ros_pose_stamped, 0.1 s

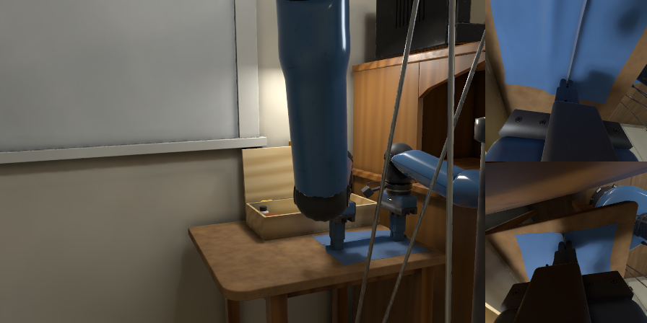R 421 -220 735, 1 0 -100, -100 3 -1, 2. L 427 -35 735, 0 0 -100, -100 3 0, 2. Base. Camera -437 484 1107, 95 -29 -14, -30 -95 -3
right_pose: {position: {x: 0.4210, y: -0.2197, z: 0.7345}, orientation: {x: -0.696, y: 0.718, z: -0.003, w: 0.001}}
right_gripper: {position: 0.0025}
left_pose: {position: {x: 0.4269, y: -0.0354, z: 0.7347}, orientation: {x: -0.696, y: 0.718, z: 0.001, w: 0.001}}
left_gripper: {position: 0.0019}
base: {forward: 0.0000, left: 0.0000, turn_left: 0.000}

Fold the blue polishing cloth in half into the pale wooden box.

right_pose: {position: {x: 0.4225, y: -0.2198, z: 0.7589}, orientation: {x: -0.694, y: 0.720, z: -0.017, w: 0.016}}
left_pose: {position: {x: 0.4291, y: -0.0351, z: 0.7599}, orientation: {x: -0.696, y: 0.718, z: -0.014, w: 0.016}}
left_gripper: {position: 0.0006}
